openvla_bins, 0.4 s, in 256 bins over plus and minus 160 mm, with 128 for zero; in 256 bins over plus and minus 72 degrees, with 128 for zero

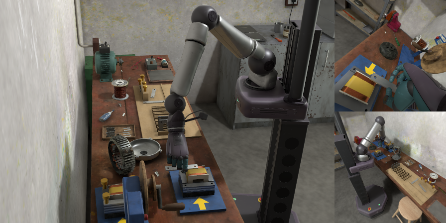R 51 208 1482, -1 85 53, 10 53 -84, 7, tips 18 31 107, 20 61 109, 6 45 63, -10 43 56, -22 42 51. Base. Camera 994, 2 -89 -46

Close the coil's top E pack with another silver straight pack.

131 145 128 128 127 127 0 128 128 128 128 128 128 128 128 128 128 128 128 128 128 128 128 128 128
